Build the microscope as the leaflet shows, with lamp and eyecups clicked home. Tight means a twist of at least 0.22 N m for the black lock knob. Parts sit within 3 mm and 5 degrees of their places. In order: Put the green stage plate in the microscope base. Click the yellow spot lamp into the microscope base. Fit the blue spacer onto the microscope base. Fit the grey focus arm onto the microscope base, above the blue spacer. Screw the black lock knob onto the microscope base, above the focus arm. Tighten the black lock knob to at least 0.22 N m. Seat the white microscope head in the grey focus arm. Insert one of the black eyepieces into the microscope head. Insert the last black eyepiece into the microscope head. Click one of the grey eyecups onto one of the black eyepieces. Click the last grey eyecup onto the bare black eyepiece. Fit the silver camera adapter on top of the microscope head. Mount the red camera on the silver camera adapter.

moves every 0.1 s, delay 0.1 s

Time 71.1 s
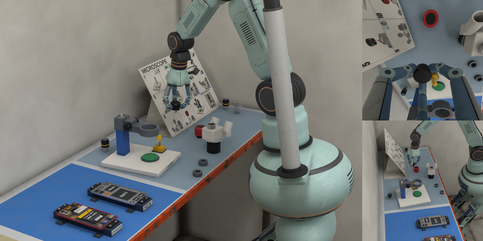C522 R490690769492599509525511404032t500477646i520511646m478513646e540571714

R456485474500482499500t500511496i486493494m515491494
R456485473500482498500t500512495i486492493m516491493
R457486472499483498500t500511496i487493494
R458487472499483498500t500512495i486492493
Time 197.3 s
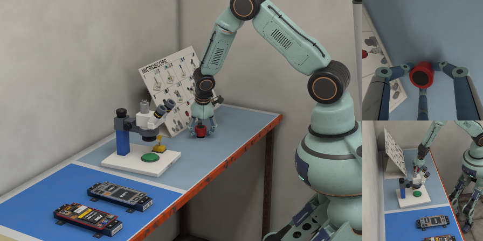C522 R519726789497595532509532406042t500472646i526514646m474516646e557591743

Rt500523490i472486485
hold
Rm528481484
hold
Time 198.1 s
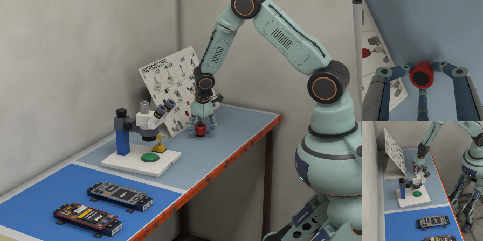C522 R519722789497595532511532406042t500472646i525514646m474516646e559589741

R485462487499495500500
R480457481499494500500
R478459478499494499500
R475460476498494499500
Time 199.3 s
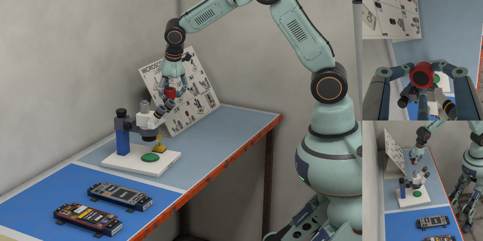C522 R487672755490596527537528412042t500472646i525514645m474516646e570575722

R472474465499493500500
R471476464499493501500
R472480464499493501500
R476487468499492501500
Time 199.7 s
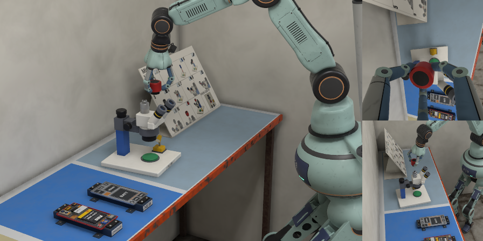C522 R474662739487596524546528416042t500472646i525514645m474516646e566577717

R482495474499493501500
R489503484500495501500
R496507494500497501500i472486485m528480483
R499506499500498501500
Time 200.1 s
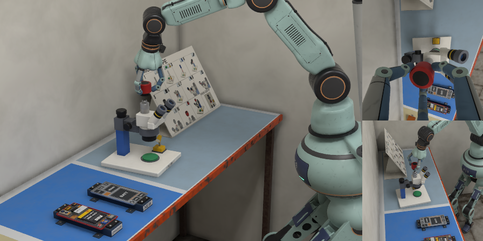C522 R469662732484596523553528420042t500472646i525514645m474516646e563580715

R499503500
hold
hold
hold
R501500500
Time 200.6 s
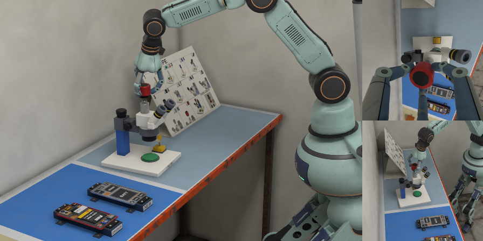C522 R468663732483596523553528420042t500472646i525515645m474516646e563580715

R501502500499500500500
R501504500
R501505500
R501505500
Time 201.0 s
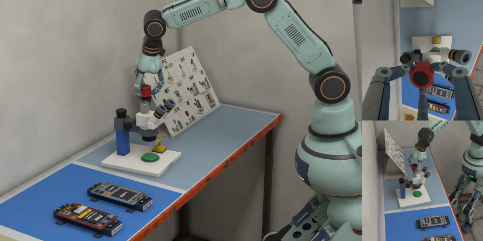C522 R469665732483596522553528420042t500472646i525515645m474516646e563580715

R500504500
R500504500
R500505500
R501505500
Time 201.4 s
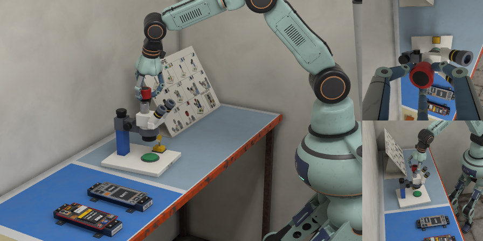C522 R469667732483596522553528420042t500472646i525515645m474516646e562580715

R501504500
R501504500
R501504500
R500504500
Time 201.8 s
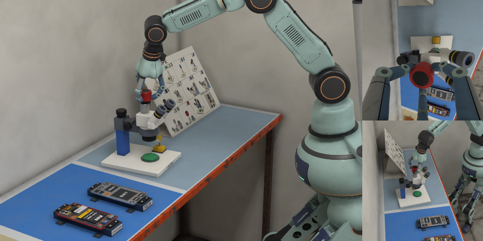C522 R469669732483596522553528420042t500472646i524515645m474515646e562580715

R500503500
hold
hold
R500500500
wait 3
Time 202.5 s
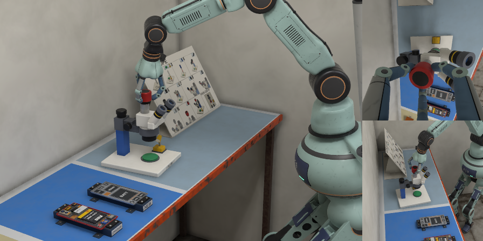C522 R469669732483596522553528420042t500472646i524514645m473515646e562580715

R500500500t499522491i474486486m529482484
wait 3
Rt500518493i478488490m524485488
R500501500t500507498i491495497m510494497
R500502500t500499500i501500500m499500500
R500503500t500497500i502502500m498501500
Rt500496500i504503500m496502500
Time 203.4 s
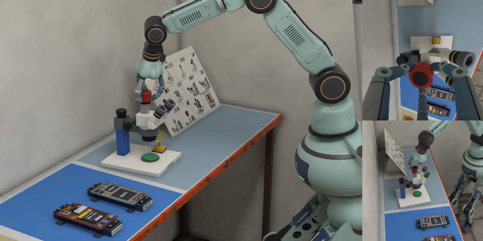C522 R469669732483596522553528420045t500470646i526514645m472516646e562581715

Rt500491500i508505501m493504500
Rm494504500
Rt500495500m497502500
Rt500499500
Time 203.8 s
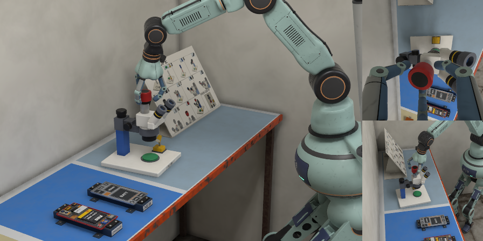C522 R469669732483596522553527420062t500461646i533519646m465520647e562581715

hold
hold
R500491500
R501482500t500496500i504502500m497502500
R501474501499500501500
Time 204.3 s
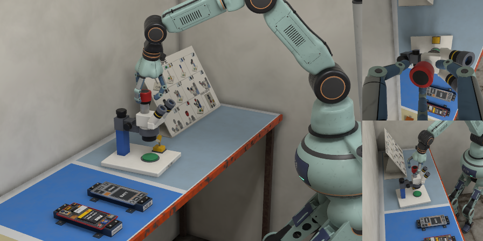C522 R469666732483596522553528420064t500460646i534520646m465520647e563580715

R503470500499500502500t500497500
R512467499499500505500
R523468498498499509500
R534469497497498512500
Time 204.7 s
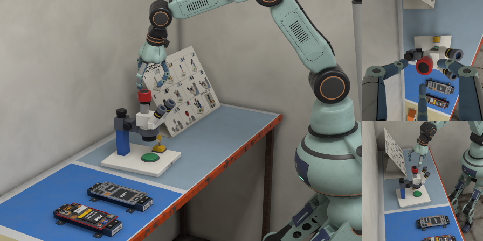C522 R474652731475595520551530420070t500457646i537522646m463521646e574572715

R541473496497498513500
R540479496497499511500
R534485498498499509500
R523489499499499506500
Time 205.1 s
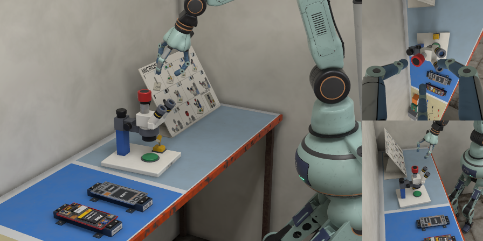C522 R490642730458589515547536420070t500457646i537522646m463521646e600561714

R514490499499500504500
R506495499
hold
hold
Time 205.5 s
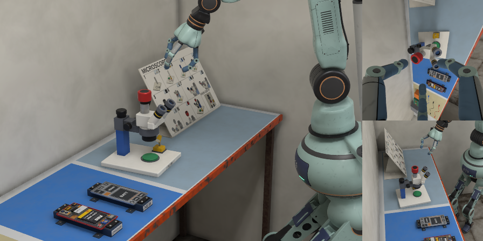C522 R494639729454588514546537419070t500457646i537522646m463521646e606560714

hold
hold
hold
hold
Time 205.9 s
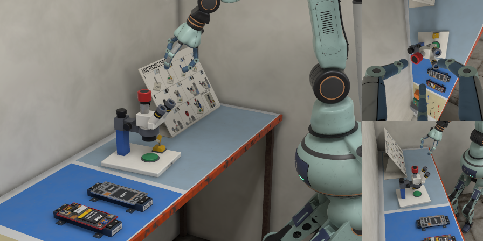C522 R494639729455588514546537419070t500457646i537522646m463521646e606560714

hold
hold
hold
hold
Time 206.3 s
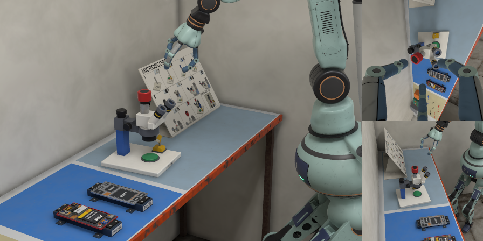C522 R494639729455588514546537419070t500457646i537522646m463521646e606560714

done
